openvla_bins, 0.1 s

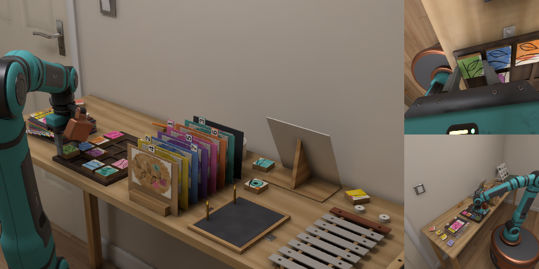R -418 42 1828, 0 91 40, 66 -30 69, 49. Camera 817, 0 -92 -40

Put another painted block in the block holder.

128 130 129 128 128 128 90
